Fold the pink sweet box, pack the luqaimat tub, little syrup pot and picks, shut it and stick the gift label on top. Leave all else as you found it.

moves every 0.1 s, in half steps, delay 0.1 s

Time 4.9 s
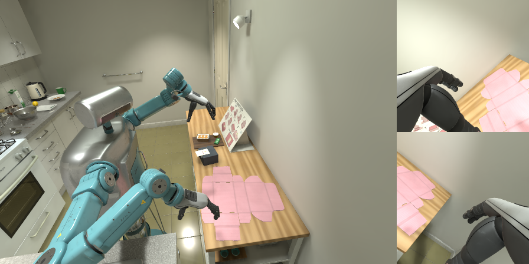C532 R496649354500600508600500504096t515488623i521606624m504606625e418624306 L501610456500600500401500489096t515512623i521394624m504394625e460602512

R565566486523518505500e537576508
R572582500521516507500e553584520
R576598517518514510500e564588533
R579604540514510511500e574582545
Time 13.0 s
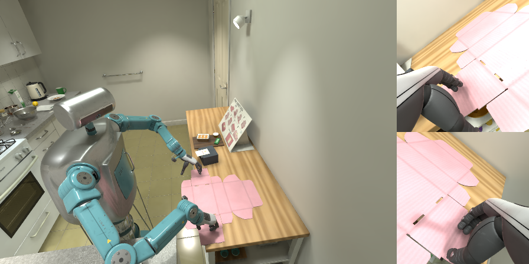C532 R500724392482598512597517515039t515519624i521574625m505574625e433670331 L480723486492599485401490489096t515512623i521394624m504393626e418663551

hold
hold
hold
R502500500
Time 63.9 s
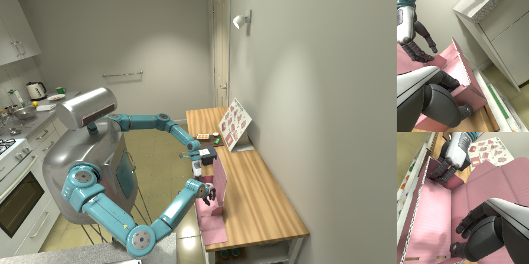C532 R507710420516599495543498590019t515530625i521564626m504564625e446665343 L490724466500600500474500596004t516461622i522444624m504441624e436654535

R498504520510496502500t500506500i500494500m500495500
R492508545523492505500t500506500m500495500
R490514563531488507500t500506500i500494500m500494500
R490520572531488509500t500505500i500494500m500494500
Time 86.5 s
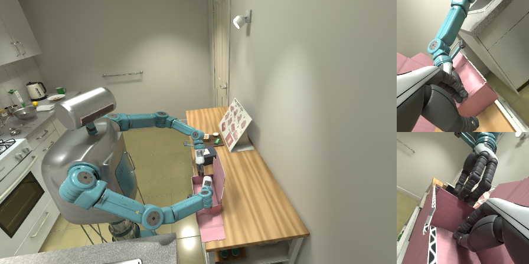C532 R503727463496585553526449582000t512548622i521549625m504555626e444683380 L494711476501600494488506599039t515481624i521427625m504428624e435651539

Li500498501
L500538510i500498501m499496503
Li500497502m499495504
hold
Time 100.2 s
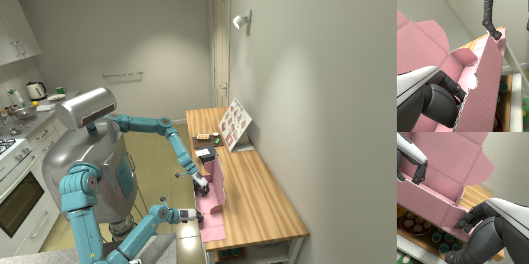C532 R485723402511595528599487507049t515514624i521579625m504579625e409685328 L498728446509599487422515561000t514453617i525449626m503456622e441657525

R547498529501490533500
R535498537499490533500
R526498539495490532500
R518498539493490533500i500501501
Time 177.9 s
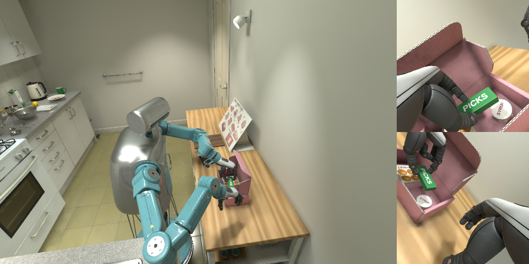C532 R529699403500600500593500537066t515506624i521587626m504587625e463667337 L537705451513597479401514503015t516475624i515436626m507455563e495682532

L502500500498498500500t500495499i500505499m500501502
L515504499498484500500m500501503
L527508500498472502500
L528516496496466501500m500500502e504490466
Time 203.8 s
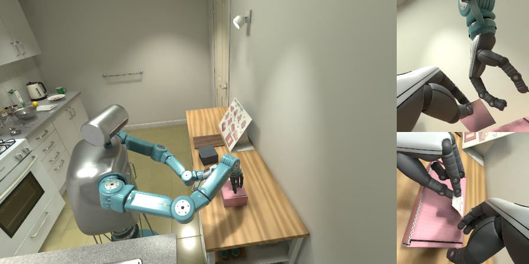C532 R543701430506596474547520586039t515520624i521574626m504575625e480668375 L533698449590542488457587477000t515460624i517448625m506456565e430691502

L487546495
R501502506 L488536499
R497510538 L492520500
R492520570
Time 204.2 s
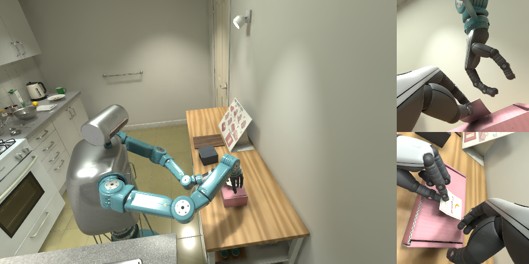C532 R543701430506596474547520586039t515520624i521574626m504575625e480668375 L531706448590542488457587477000t515460624i517448625m506456565e428695500

R493534568
R496542546
R498536520
R499524506
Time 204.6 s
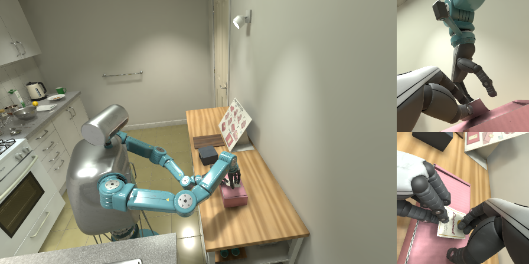C532 R542707443505596474547521586039t515520624i521574626m504575625e481670384 L530707448590542488457587477000t515460624i517448625m506456565e428695500

L500500500
Ri501503500
hold
Ri501505501
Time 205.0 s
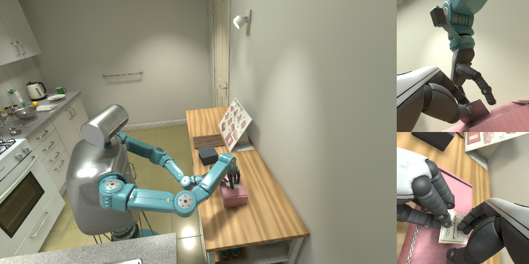C532 R542709444506597475547519586038t515520624i520571625m504575625e481671385 L530707448590542488457587477000t515460624i517449625m506456565e428695500

Lt502496499i501505499
Ri501506501 Lt500499500i500502500
R498512498i501506501 Lt500501500i500499500
Lt500501500i500499500
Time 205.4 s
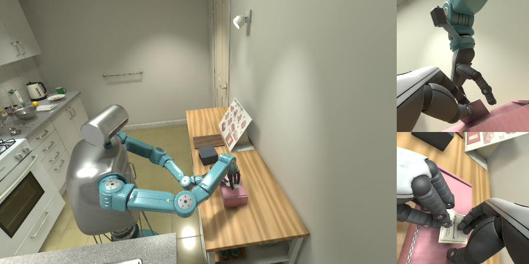C532 R542709444506597475547519586038t515519624i521572625m504575625e481671384 L530707448590542488457587477000t515460624i517448626m506456565e428695500

Ri501507501 Lt500502500i499497500
Lt500502499i499495500
Ri501508502 Lt500505500i498487501m500500501
Lt501508500i498485500m500501505
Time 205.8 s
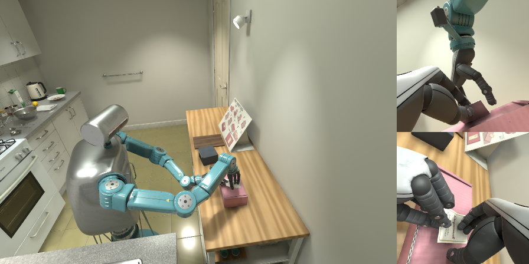C532 R542709444506597475547519586039t515519624i521572625m504575625e481671384 L530707448590542488457587477000t515463624i517450625m506456565e428695500

Ri501509502 Lt501509500i499491499m500501507
Lt501507500
Ri502510501 Lt502505500m500500504
Ri502511501
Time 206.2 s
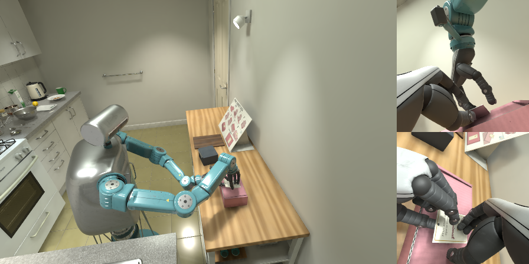C532 R542709444506597475547519586038t515519624i521572625m504575625e481671384 L530707448590542488457587477010t515472624i515437625m506457571e428695500

Lt501501500m500500502
Ri501512501 Lt501499500
L498500500t501498500
L484498498
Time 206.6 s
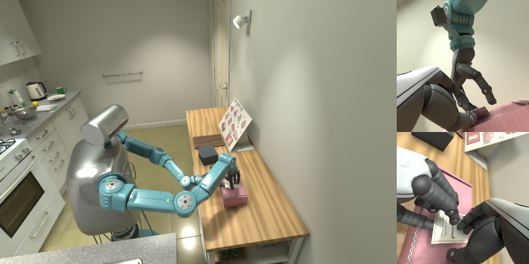C532 R542709444506597475547519586039t515519624i521572625m504575625e481671384 L530707448590542488457587477012t515474624i515437625m506457574e428695500

Ri501513501 L466498498t501497500
L454496494
L452496493e490512528
Ri500513500 L460500497500500500500t500497500e492510527
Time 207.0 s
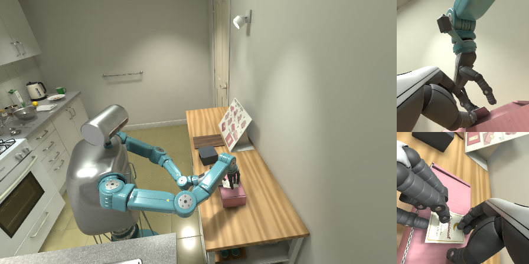C532 R541709444506597475547519586039t515519624i522573625m504575625e481671384 L524706447590542488457587477010t516472624i515437625m506457574e426698504

R502512498 L465500500e490512524
R500496498 L473494519t499498500e491508533
R497482497 L486486536e492500543
R474480496i500506500 L492484545e493496548
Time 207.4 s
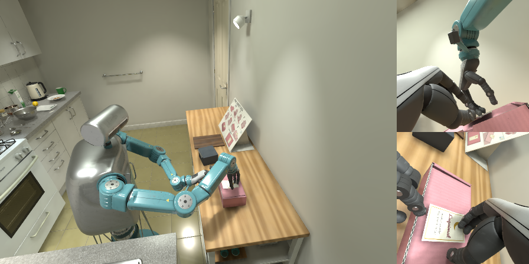C532 R541708444506597475547520586043t515519624i522580625m504575625e481671384 L516706448590542488457587477007t516469624i515437625m506457574e424700511

R454488494i499493500 L489482547e491496549
R464504494i499489500 L490482545e489494549
R486518499 L490484545e489494547
R500526502i500495500 L491484547e490492545
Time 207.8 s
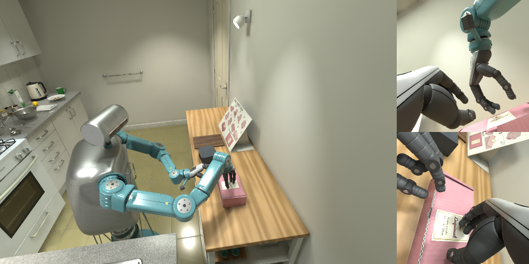C532 R535706443506596474547520586043t515519624i521579626m504575625e480672379 L514702458590542488457587477007t515469624i515437625m506457574e422699521

R500522500 L492482545
R498496498 L493484539
R495480497 L496490538
R476476499 L498490536
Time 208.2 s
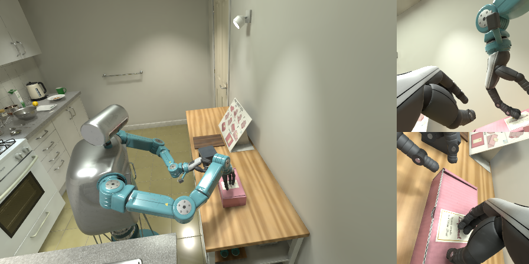C532 R534709443506596474547520586040t515519624i521574625m504575625e480673379 L512698467590542488457587477007t515469624i515437625m506457574e420698530

R454488496 L496488534
R464506496 L497488532e491488531
R486518497e496504489 L498490534e491486531
R500524502 L498490536e489488530
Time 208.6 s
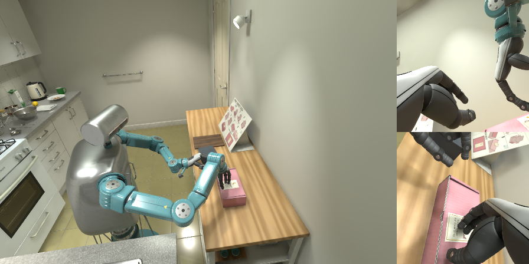C532 R528706442506596474547520586040t515519624i521574626m504575625e479673375 L511696475590542488457587478007t515469624i515437625m506457574e418696537

R500524500 L496490534e488490526
R500516500 L498492520
hold
hold
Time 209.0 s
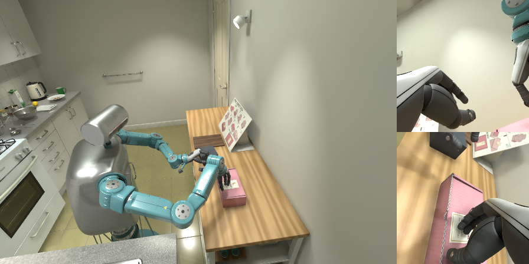C532 R528709443506597475547519586039t515519624i521573625m504575625e479674374 L511694481590542488457587477007t515469624i515437625m506457574e415694542

hold
Ri501502500
Ri501503500
Ri501503501 L500502498
hold
Ri501503501
L502502500
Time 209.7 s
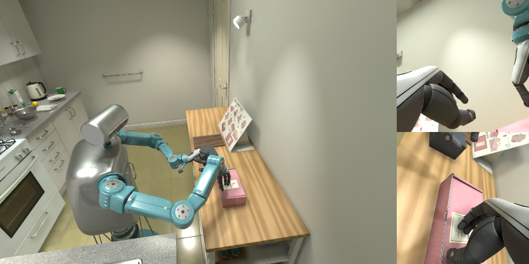C532 R528709443506597475547519586039t515519624i521573625m504575625e479674374 L511694481590542488457587477007t515469624i515437625m506457574e415694542

Ri501504501
R497492487498502502500t500494500i501510501m500505500 L503484507502502502500t500506500i500494500
R495458468502508500500t500489500i501518500m500511500 L504456517504506509500t500512500i500489500
R495432448507516497500t500484500i501520499m500516500 L506444530509508516500t500516500i500484500
R493430431513524497500t500482500i500516499m500517500 L504456536513512523500t500518500i500482500e497426551
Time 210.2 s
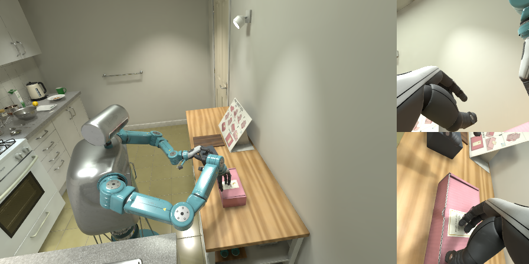C532 R527704439505597476551518584056t515512624i522586626m504582626e478673372 L512688484588546486452586480018t515476625i515430625m506457574e416691544

R494442419515530497500t500482500i499513500m500518500 L505472542517516526500t500518500i500482500e490418553
R494452408515532497500t500484499i499508500m500516500 L508484547516516528500t500519500i500482500
R493456404515532495500i499506499 L507490553516516528500t500519499i500485500
R492460400515530495500i500503499 L506494557516516528500t500517498i500485498
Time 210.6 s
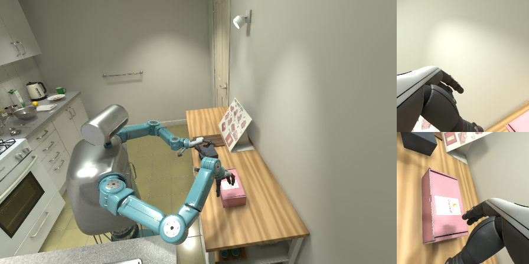C532 R526692421504599486568507572096t515491624i521603625m504604626e473669356 L513684493576563484435576496052t515499625i515407626m506457574e414675555

R493466402517530496500 L506496557516516528500
R493474404517530498500 L506500555516514528500
R495480411515532497500t500499500 L504502554516514528500e488400508
R499486424515532495500 L503502550514516528500e491390496
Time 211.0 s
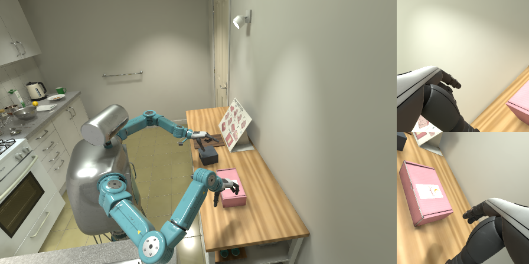C532 R524685401506600497583497555096t515488623i521605624m504606626e461665338 L513684505560579485422561513072t515512623i515395624m506457574e410658561

R500492447513524497500 L503496542512510521500e494410488
R499498475506512499500 L501496521506504512500e498456491
hold
R502500502
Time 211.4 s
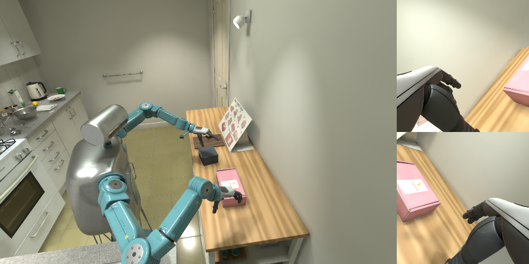C532 R524683392508600504590491542096t515488623i521606624m504606626e451661330 L513683512549586488416550522072t515513623i515395624m506457574e408641560

hold
hold
hold
R502500500 L498500498
hold
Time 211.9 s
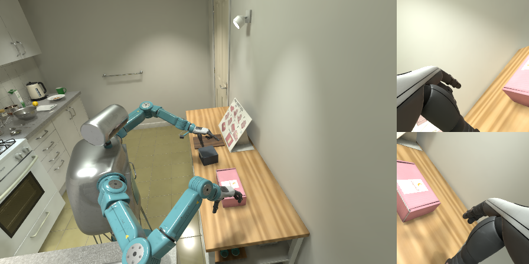C532 R524683392507600504590492542096t515488623i521606624m504606626e451661330 L513684512548587487416550522072t515513623i515395624m506457574e408641560

hold
hold
hold
hold
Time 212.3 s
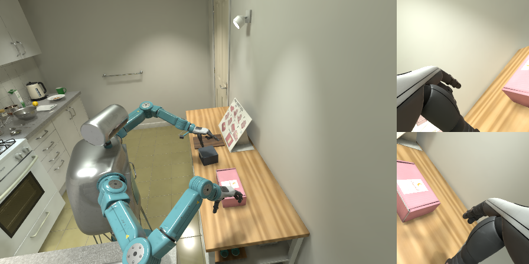C532 R524683392507600504590492542096t515488623i521606624m504606626e452662330 L513684511548587487416550522072t515513623i515395624m506457574e408641560

hold
hold
hold
hold
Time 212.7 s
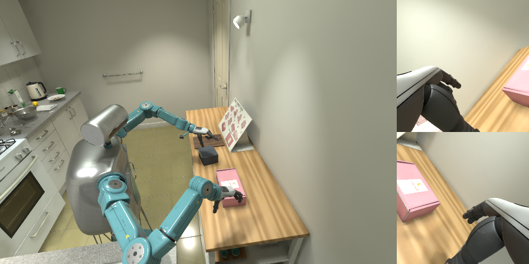C532 R524683392507600504590492542096t515488623i521606624m504606626e452662330 L513684511548587487416550522072t515512623i515395624m506457574e408641560

hold
hold
hold
hold
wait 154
done
